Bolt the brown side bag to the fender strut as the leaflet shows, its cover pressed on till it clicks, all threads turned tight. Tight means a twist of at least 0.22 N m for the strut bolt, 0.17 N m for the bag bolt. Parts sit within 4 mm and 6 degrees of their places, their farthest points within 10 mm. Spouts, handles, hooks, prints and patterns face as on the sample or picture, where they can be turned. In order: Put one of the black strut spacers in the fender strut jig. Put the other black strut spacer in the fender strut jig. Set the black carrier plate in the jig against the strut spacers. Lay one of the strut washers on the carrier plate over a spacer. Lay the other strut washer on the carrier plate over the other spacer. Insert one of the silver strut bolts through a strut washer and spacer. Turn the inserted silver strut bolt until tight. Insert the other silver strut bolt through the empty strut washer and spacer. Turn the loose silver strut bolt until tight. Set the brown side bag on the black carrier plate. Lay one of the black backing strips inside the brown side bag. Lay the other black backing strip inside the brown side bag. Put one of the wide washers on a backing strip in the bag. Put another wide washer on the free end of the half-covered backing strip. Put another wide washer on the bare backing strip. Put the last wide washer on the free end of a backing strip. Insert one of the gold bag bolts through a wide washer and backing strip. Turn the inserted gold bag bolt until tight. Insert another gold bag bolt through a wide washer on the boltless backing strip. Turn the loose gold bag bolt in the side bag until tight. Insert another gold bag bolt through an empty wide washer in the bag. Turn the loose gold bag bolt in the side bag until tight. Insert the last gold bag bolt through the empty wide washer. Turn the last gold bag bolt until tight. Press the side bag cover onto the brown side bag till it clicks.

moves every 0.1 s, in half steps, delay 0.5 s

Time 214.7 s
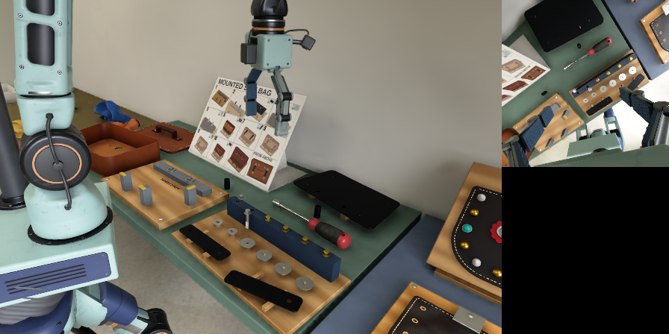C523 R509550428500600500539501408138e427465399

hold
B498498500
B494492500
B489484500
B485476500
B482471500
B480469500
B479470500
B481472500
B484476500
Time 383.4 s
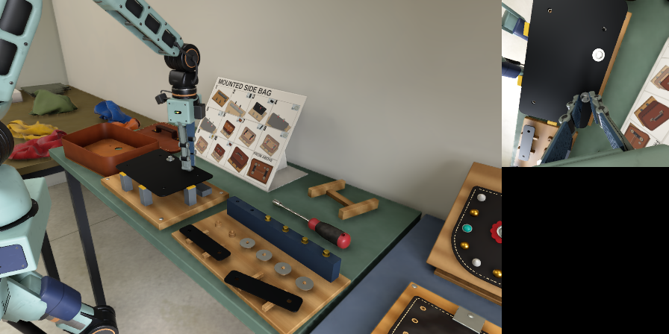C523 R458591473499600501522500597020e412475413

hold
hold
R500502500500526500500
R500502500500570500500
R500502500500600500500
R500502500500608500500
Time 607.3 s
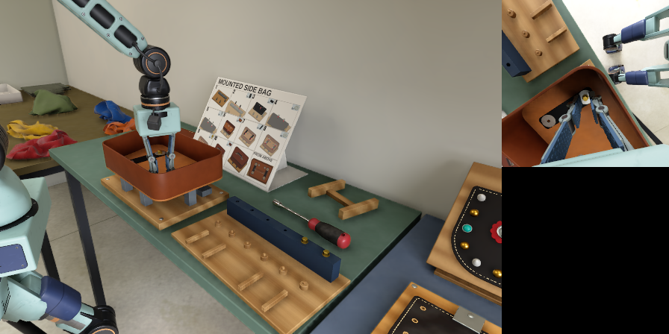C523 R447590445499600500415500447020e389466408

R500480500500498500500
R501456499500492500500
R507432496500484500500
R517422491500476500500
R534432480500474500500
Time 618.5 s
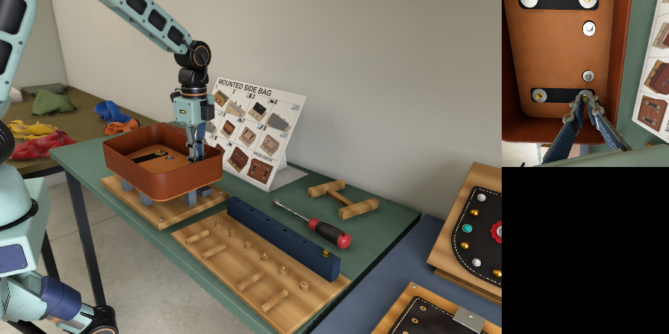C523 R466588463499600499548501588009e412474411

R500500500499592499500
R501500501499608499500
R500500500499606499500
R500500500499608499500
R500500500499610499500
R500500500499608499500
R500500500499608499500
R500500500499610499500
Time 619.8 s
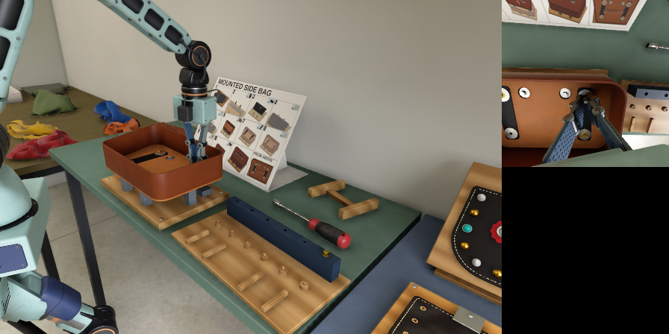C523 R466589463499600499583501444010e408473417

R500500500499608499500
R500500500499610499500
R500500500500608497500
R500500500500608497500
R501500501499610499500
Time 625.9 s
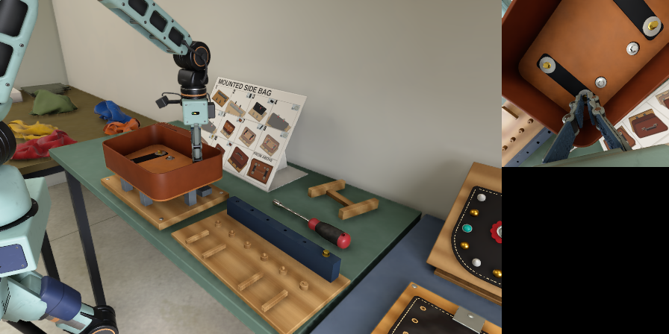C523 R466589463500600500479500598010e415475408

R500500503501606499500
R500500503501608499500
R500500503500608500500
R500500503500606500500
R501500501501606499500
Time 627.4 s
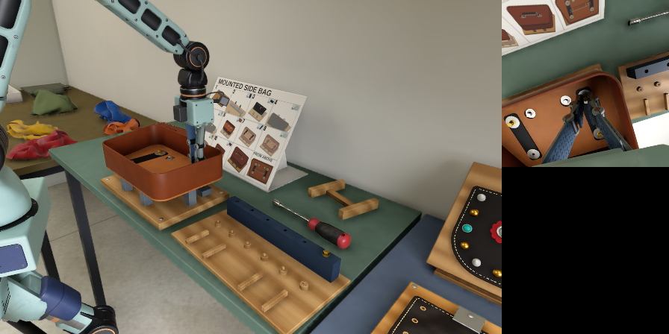C523 R466589463500600500556500417010e406473418

R501502501500608500500
R503502500500606500500
R503502500500608500500
R501502501499606499500
R500502500499606499500
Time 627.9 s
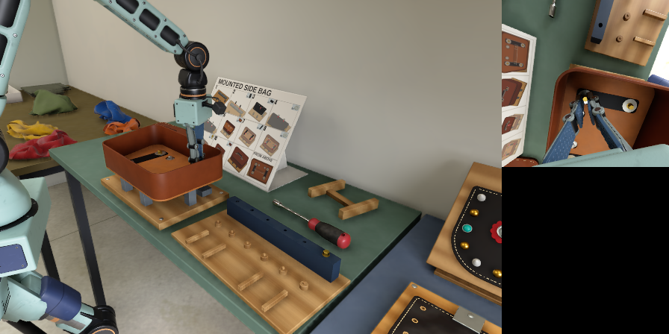C523 R466589463500600500461500408010e404473422

R500502500501600499500
R501502499501562499500
hold
hold
hold
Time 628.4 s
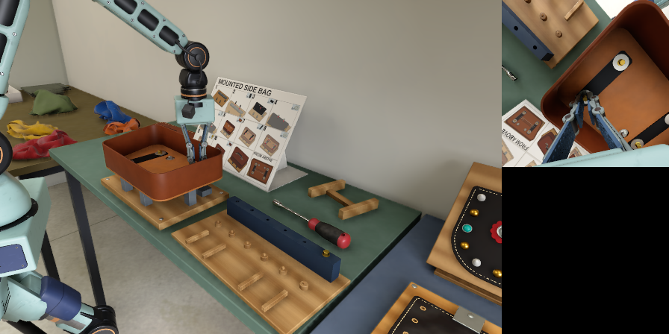C523 R466589463499600500401499484010e401473426

R500502500500500500510
hold
hold
hold
hold
hold
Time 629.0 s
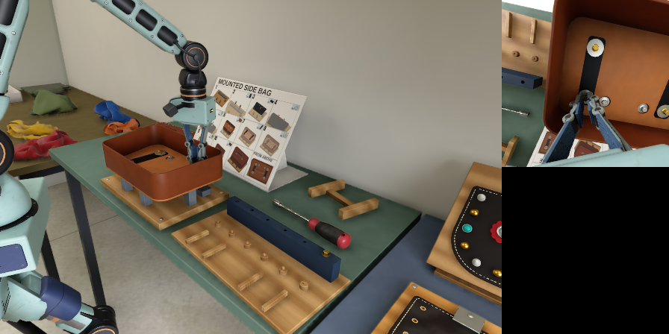C523 R466589463500600500405500532010e400473428

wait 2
R500500500500476500500
R500500500500432500500
R500498500499404501500
R500498500499394501500
R501500501500394500500
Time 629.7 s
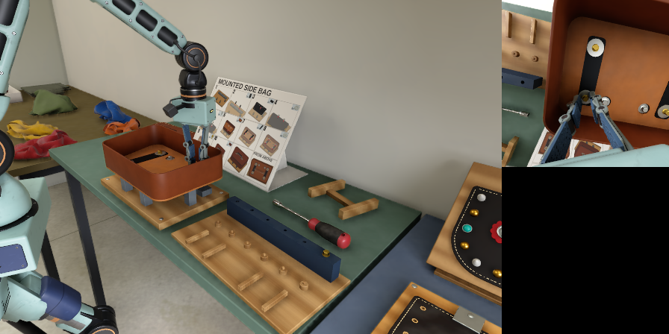C523 R466590463500600500405500532020e400473428

R500500500500394500500
R500500500500394500500
R500500500500394500500
R500500500500394500500
R500500500500392500500
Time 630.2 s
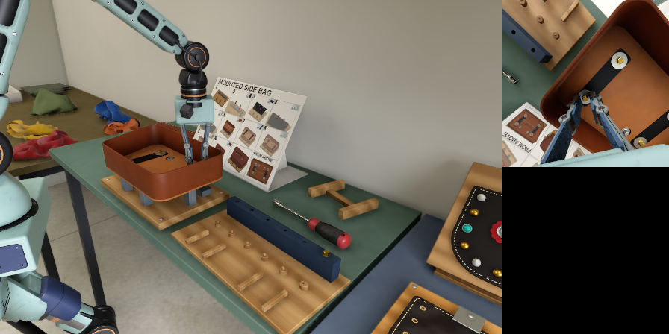C523 R466589463499600500402499480020e402473426

R500500500500392500500
R500500500499394501500
R500500500499396501500
R500500500500392500500
R500500500500392500500
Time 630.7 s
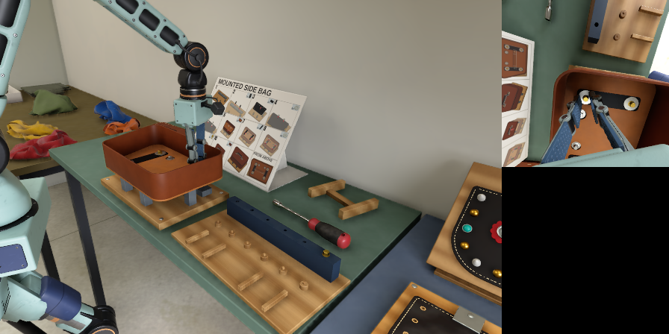C523 R466589463500600500474500403020e404473422

R500500500500392500500
R500500500499394501500
R500500500499394501500
R500500500500394500500
R500500500500394500500
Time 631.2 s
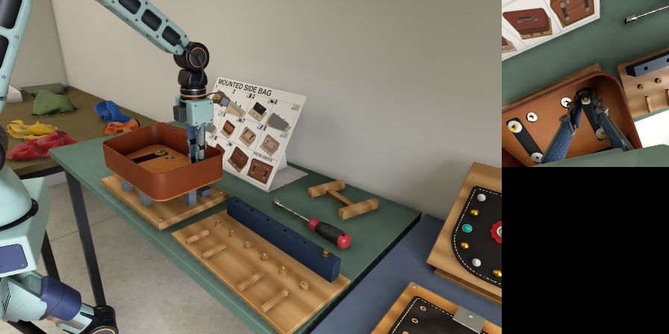C523 R466589463500600500567500426020e406473418

R500500500500394500500
R500500500500394500500
R500500500500394500500
R499500501500394500500
R500500500500394500500
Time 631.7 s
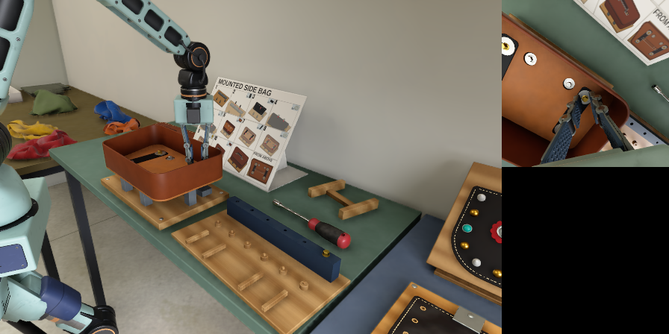C523 R466589463500600500600500509020e409473414

R500500500499392501500
R500500500499418501500
R500502500500462500500
R500500500
hold
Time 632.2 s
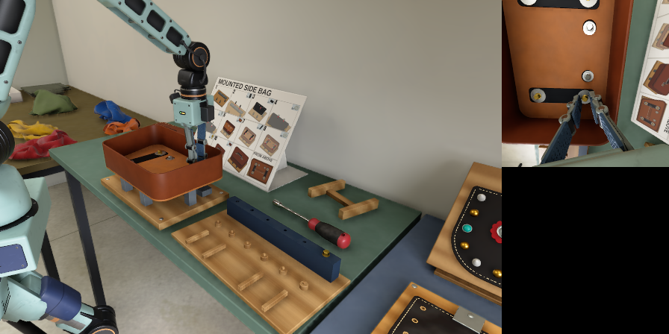C523 R466589463500600500538500593020e412474410

R500500500500500500500
hold
hold
R500500500500500500488
hold
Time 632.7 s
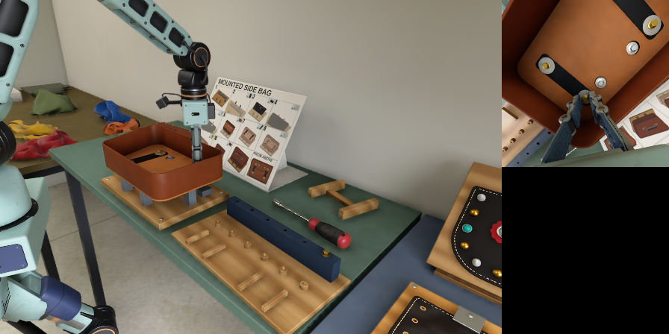C523 R466589463500600500480500598020e415475408

hold
hold
hold
hold
R500500500500524500500
R500500500500568500500
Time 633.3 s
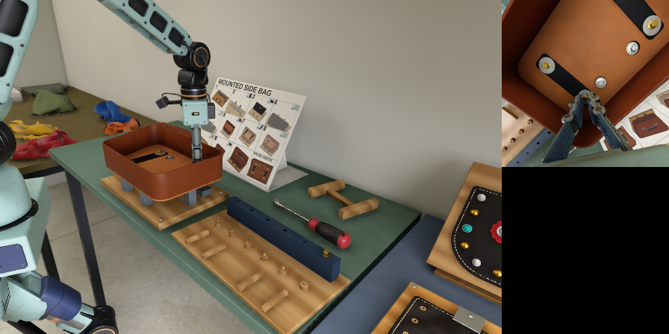C523 R466589463500600500480500598010e415475408

R499500501500598500500
R499500501500604500500
R500500503501604499500
R500500503501608499500
R500500503500608500500
R500500503500608500500
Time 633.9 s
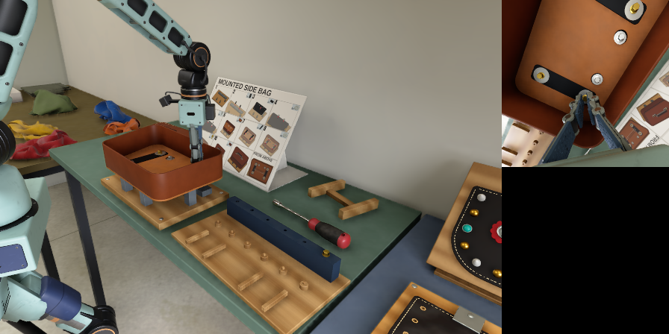C523 R466589463500600500514500599010e414474409

R501500501500606500500
R501500501501606499500
R501500501501606499500
R501500501501606499500
R501500501500608500500
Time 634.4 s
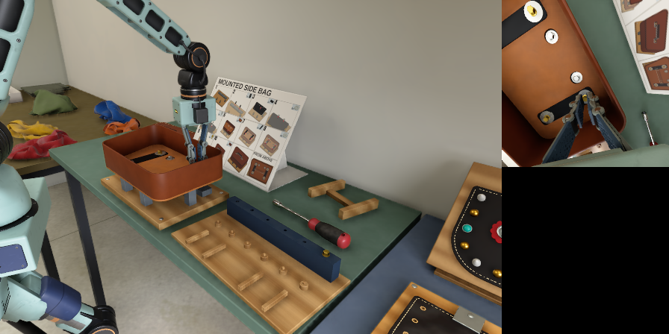C523 R466589463500600500591500542010e410473413

R501500501500608500500
R501500501500608500500
R501500501501606499500
R501500501501606499500
R501500501500606500500
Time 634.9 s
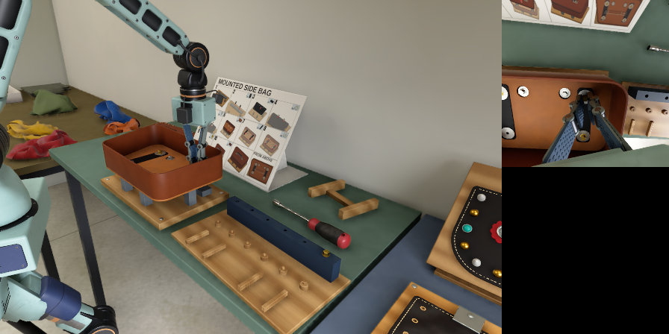C523 R466589463500600500584500446010e407473417

R501500501500606500500
R501500501499606499500
R503500500500606497500
R503500500501608499500
R503500500501608499500
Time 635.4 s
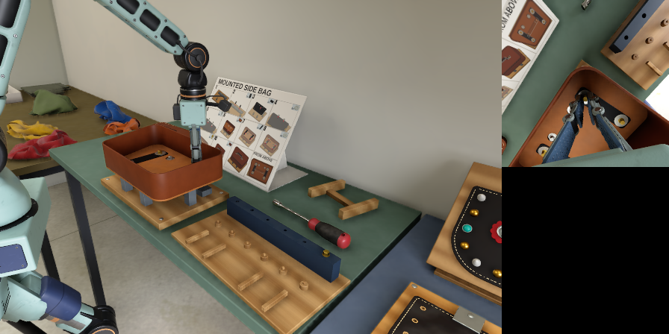C523 R466589463500600500499500400010e405473421

R503500500500608500500
R500500500500606500500
R500500500499606499500
R500498500499582499500
R500498500500540500500
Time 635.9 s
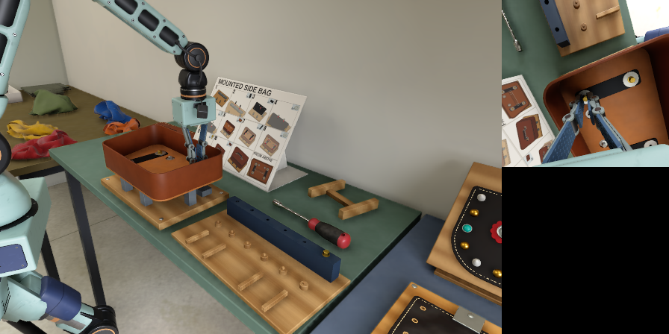C523 R466590463500600500415500448010e403473424

hold
hold
hold
hold
hold
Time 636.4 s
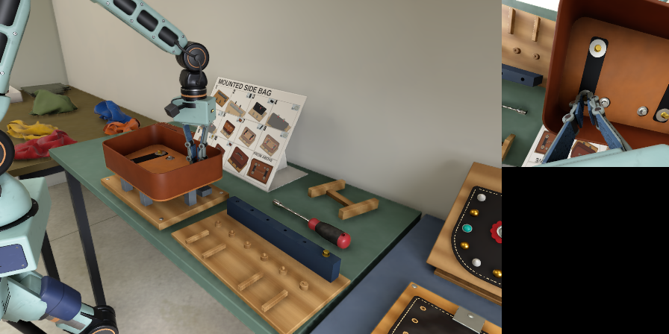C523 R466590463499600500405499530010e400473428

hold
hold
R500498500500500500510
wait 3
R500500500500476500500
R500500500500434500500
R500500500500404500500
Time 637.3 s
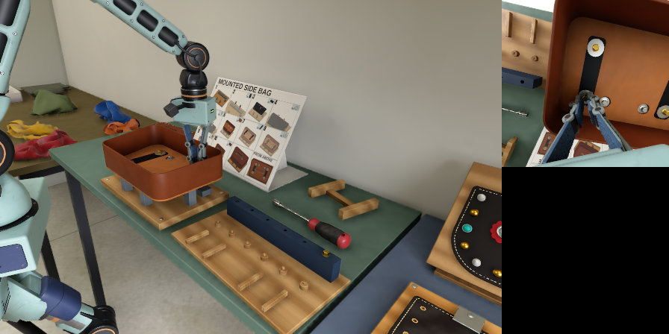C523 R466589464499600500405499532014e400473428

R500500500500396500500
R500500500501394501500
R500500500501394501500
R500500500501394501500
R500500500500394500500
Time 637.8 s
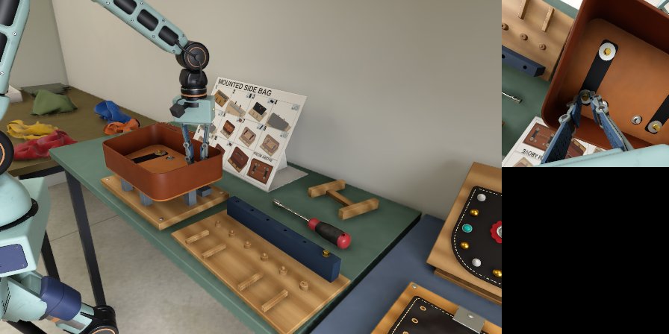C523 R466589464499600500400499509020e401473427

R500500500500394500500
R500500500501392501500
R500500500501396501500
R500500500500394500500
R500498500500392500500
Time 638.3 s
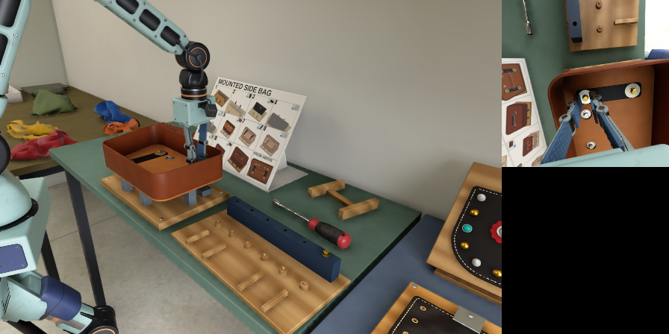C523 R466589463499600500439500421020e403473423

R500498500501394501500
R500500500501394501500
R500502500500396500500
R500500500500392500500
R500500500500392500500
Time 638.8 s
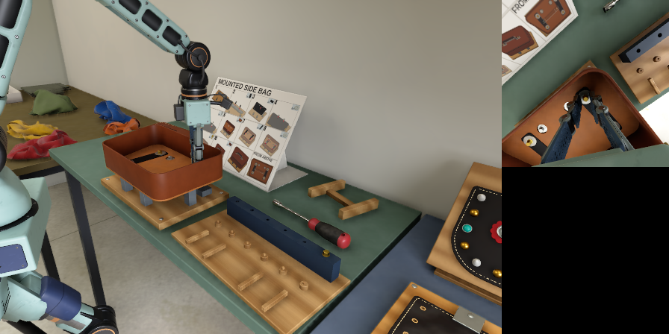C523 R466589463499600500534501406020e406473420

R500500500500394500500
R500500500500394500500
R500500500500394503500
R500500500500394503500
R500500500500396500500
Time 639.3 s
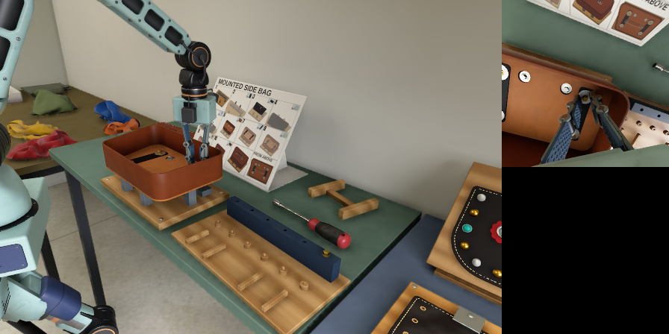C523 R466589463499600500599501489020e408473416

R500500500501394499500
R500500500501392501500
R500500500501394501500
R500500500500418500500
R500500500500462500500
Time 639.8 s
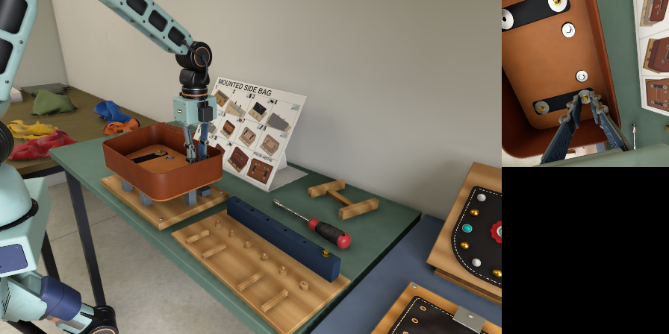C523 R466589463499600499563502577020e412474413

hold
R500500500500500500500
hold
R500500500500500500488
hold
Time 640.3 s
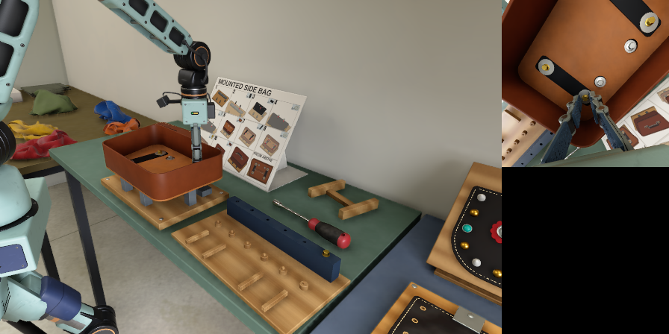C523 R466589463499600499484501599020e414475408

hold
hold
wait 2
R499500501500524500497
R499500501501566499500
R499500501500596497500
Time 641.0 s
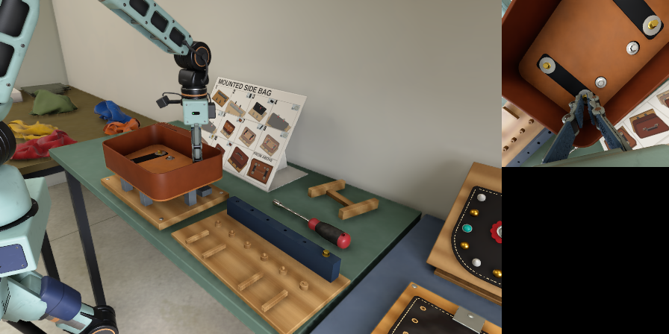C523 R466589463499600499480501598010e415475408

R499500501499606499500
R499500501500606500500
R499500501500606500500
R499500501499608499500
R499500501499606499500
R499500501501606499500
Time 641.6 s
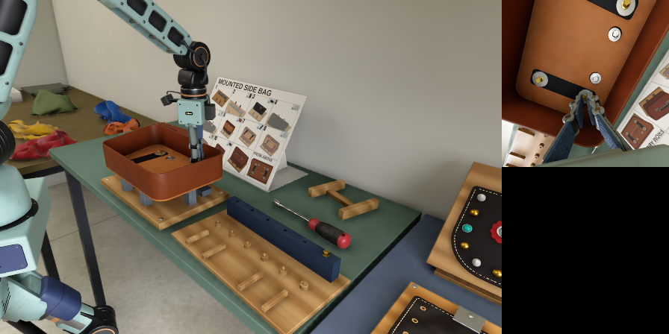C523 R466589463500600500513500599010e413474410

R500500503501608499500
R500500503499608499500
R501500501499608499500
R501500501501606499500
R501500501501608499500
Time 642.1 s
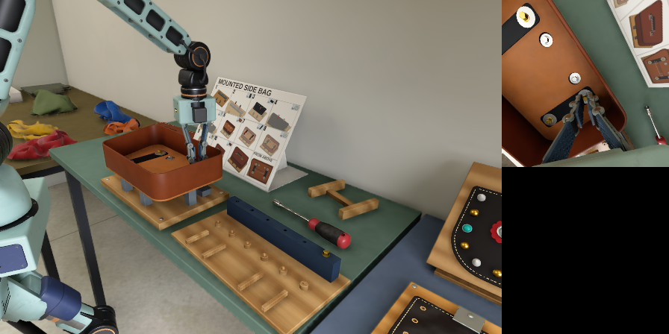C523 R466589463499600499594501534010e410473415

R501500501499608499500
R501500501499604499500
R501500501500606497500
R501500501500606497500
R501500501500608497500
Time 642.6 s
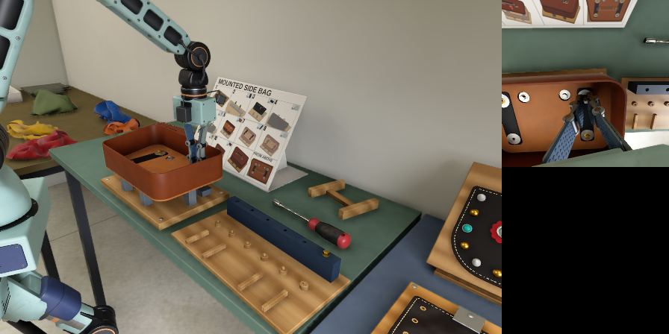C523 R466589463499600499579500438010e407473418

R500500500500606497500
R500502500501606499500
R500502500500606500500
R500502500499606499500
R500502500499606499500
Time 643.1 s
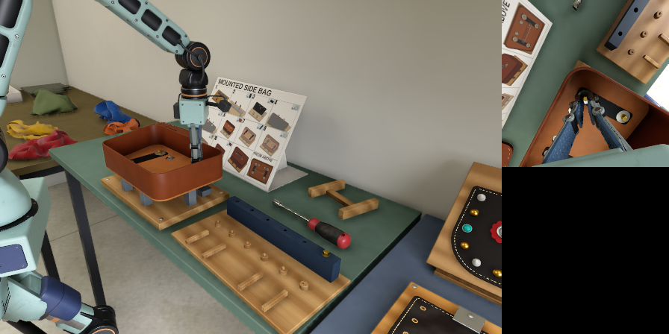C523 R466589463499600499490499401010e405473422

R500502500500608497500
R500502500499606499500
R500502500500582500500
R500502500500540500500
hold
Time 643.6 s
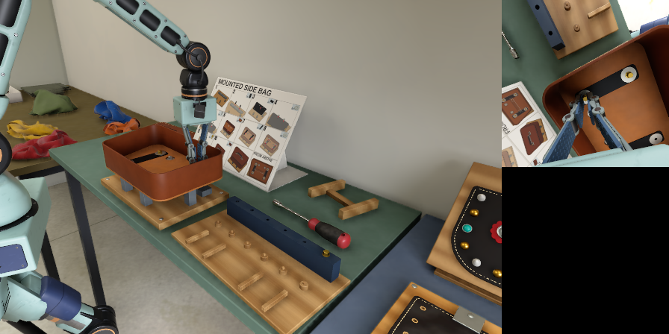C523 R466589463499600499411499455010e402473426

hold
R500502500500498500510
hold
hold
hold
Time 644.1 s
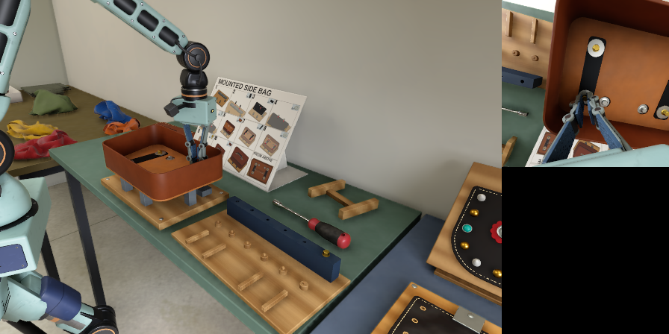C523 R466589463499600500405499532010e400474429

R500498500500492500500
R500498500500456500500
R500500500500416500500
R500500500501396501500
R500500500501392501500
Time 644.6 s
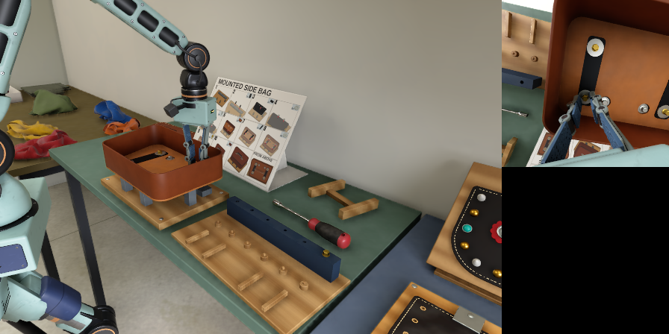C523 R466590464499600500405499532020e400474429

R501500499501394501500
R500500500500394500500
R500500500501394501500
R500500500501392501500
R501500499501394501500
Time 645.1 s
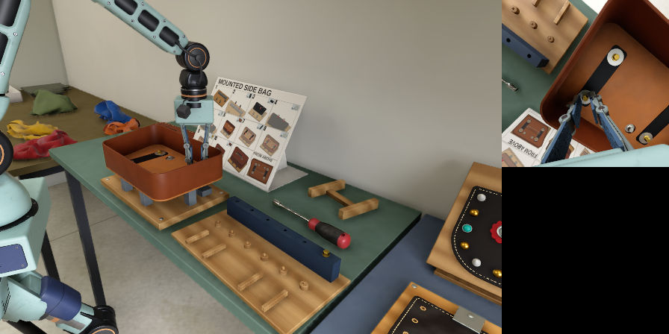C523 R466590464499600500402499480020e402473426

R500500500501392501500
R500500500501392501500
R500500500500394500500
R500500500500394500500
R500500500501394501500
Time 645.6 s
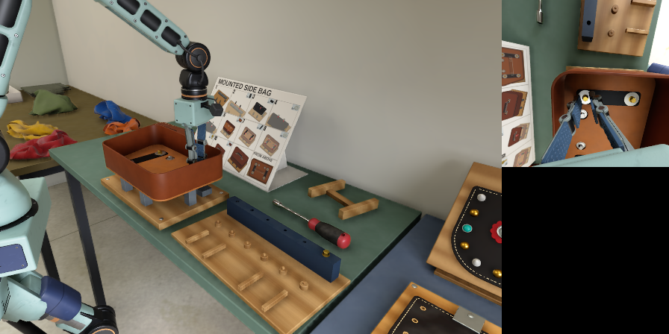C523 R466589463499600500465500407020e404473423

R500500500501394501500
R500500500501396501500
R500500500501394501500
R500500500501392501500
R500500500500394500500
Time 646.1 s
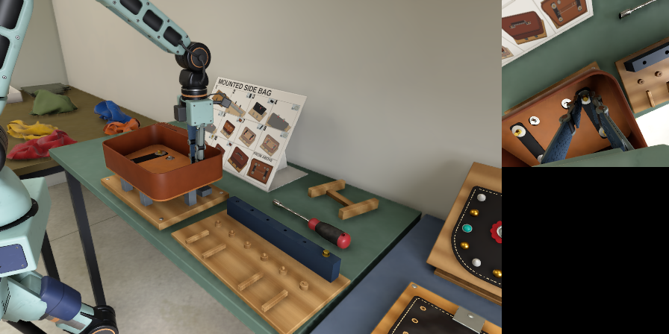C523 R466589463499600500553500415020e407473419

R500500500500394500500
R500500500501394501500
R500500500501392501500
R500500500501392501500
R500500500501392501500
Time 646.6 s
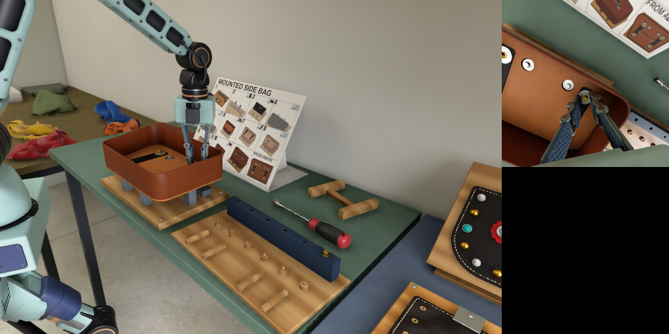C523 R466589463498600500600502498020e410473415

R500500500501394501500
R500500500500402500500
R500500500501438499500
hold
hold
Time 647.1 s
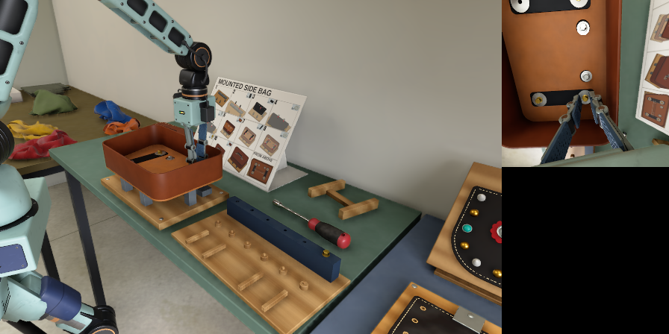C523 R466589463498600499546501589020e413474411

hold
hold
hold
hold
R500502500
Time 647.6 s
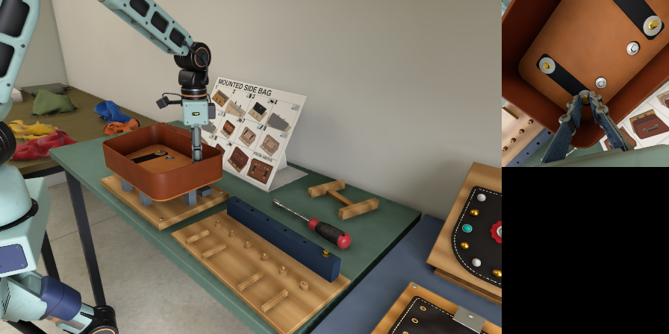C523 R466589463499600499480500598020e415475408

hold
hold
hold
R500500500499500501488
hold
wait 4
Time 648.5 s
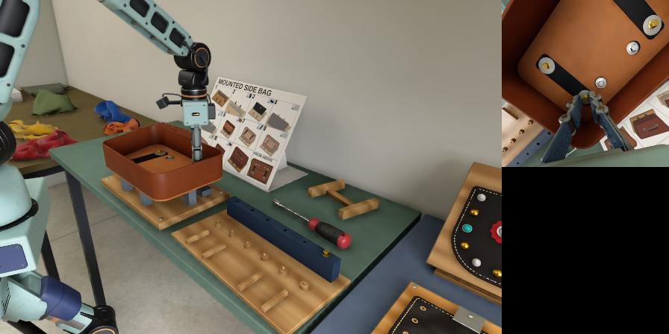C523 R466589463499600500480500598020e415475408

hold
hold
hold
R500500500500500500497
R500500500501524499500
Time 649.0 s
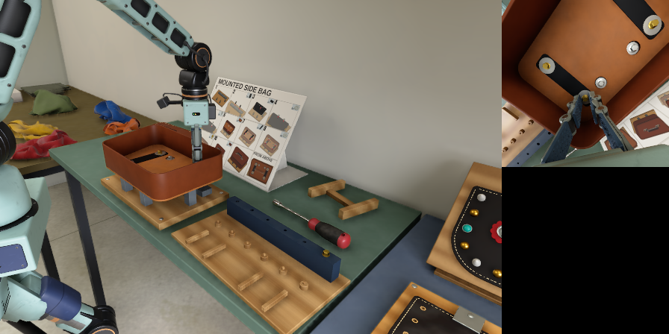C523 R466589463499600499480501598014e415475408

R500500500501568499500
R500500500500598500500
R500500503499608499500
R500500503499610499500
R501500501499608499500
